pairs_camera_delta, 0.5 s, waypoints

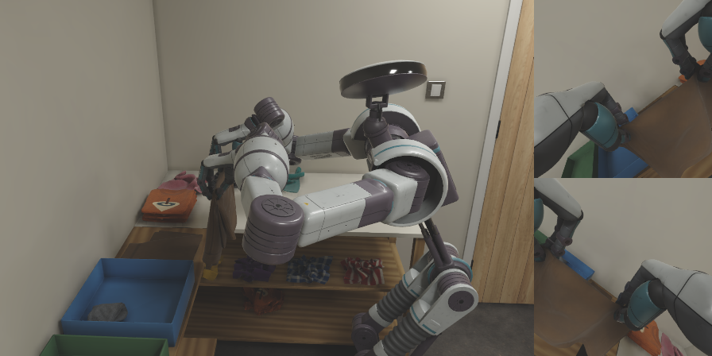R -159 -39 1719, -25 88 41, -97 -21 -16, 2, tips 24 37 153, 30 59 154, 5 61 155. L -170 45 1540, -25 87 41, 95 31 -7, 0, tips 21 -40 153, 31 -61 154, 5 -60 154. Base. Camera 1815, 0 -91 -41

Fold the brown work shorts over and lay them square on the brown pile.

R: position x=+0 y=+0 z=+0 rotation rx=+0.1 ry=-0.1 rz=+0.0 grip=-2 thumb thumb_x=+1 thumb_y=+34 thumb_z=-12 index index_x=-2 index_y=-20 index_z=-10 middle middle_x=+1 middle_y=-12 middle_z=-7 | L: position x=+0 y=+0 z=+0 rotation rx=-0.1 ry=+0.0 rz=+0.0 thumb thumb_x=+4 thumb_y=-34 thumb_z=-13 index index_x=-2 index_y=+21 index_z=-10 middle middle_x=+2 middle_y=+9 middle_z=-5 | base forward=+0 left=+0 turn_left=+0.0
